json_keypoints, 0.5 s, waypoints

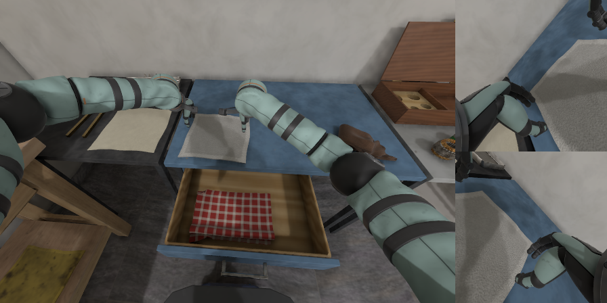R 682 -38 851, 0 0 -100, 99 -10 0, 42, tips 12 12 104, 18 66 105, 3 67 105. L 702 168 852, -1 0 -100, -99 10 1, 41, tips 12 -12 104, 18 -66 105, 3 -67 105. Base. Head 2 38. Camera 194 4 1285, 63 3 -77, 3 -100 -1
{"right": {"points": [681.9, -38.5, 971.5, 651.1, -34.8, 851.5, 712.3, -41.2, 851.4], "thumb": [12.1, 12.3, 104.4], "index": [17.9, 66.4, 105.3], "middle": [3.2, 66.5, 105.1]}, "left": {"points": [702.5, 168.3, 971.6, 671.3, 171.4, 851.7, 732.5, 165.2, 851.4], "thumb": [12.3, -12.4, 104.4], "index": [17.9, -66.5, 105.5], "middle": [3.3, -66.5, 105.3]}, "base": [0.0, 0.0, 0.000], "head": [0.036, 0.663]}

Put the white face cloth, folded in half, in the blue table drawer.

{"right": {"points": [679.6, -42.1, 915.0, 649.0, -38.3, 795.0, 710.6, -44.8, 795.0], "thumb": [12.2, 12.0, 104.4], "index": [17.9, 66.6, 105.4], "middle": [3.3, 66.6, 105.0]}, "left": {"points": [701.6, 165.7, 914.2, 670.6, 168.7, 794.3, 732.1, 162.4, 794.2], "thumb": [12.4, -12.2, 104.4], "index": [17.9, -66.7, 105.5], "middle": [3.4, -66.6, 105.2]}, "base": [-0.1, 0.0, 0.000], "head": [0.035, 0.661]}
